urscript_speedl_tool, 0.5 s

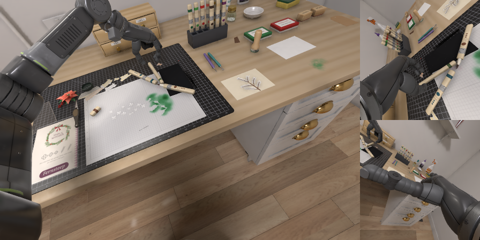R 314 252 164, -5 90 44, -9 -44 89, 96, tips 122 1 31, 22 110 122, 4 153 102, -18 146 97, -39 125 83. L -159 333 550, -6 99 11, -90 0 -44, 34, tips 15 -22 124, 24 -71 126, 6 -71 125, -10 -40 66, -21 -39 60. Camera 387, -11 79 61, 99 14 0

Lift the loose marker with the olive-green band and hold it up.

speedl(in_tool([0.000, 0.000, 0.000, 0.00, 0.00, 0.00]), a=5) # right
rq_move(0) # right
set_thumb([0.000, 0.000, 0.000]) # right
set_index([0.000, 0.000, 0.000]) # right
set_middle([0.000, 0.000, 0.000]) # right
set_ring([0.000, 0.000, 0.000]) # right
set_little([0.000, 0.000, 0.000]) # right
speedl(in_tool([-0.001, 0.001, 0.058, 0.00, 0.00, 0.00]), a=5) # left
rq_move(166) # left
set_thumb([0.000, 0.000, 0.000]) # left
set_index([0.000, 0.000, 0.000]) # left
set_middle([0.000, 0.000, 0.000]) # left
set_ring([0.000, 0.000, 0.000]) # left
set_little([0.000, 0.000, 0.000]) # left
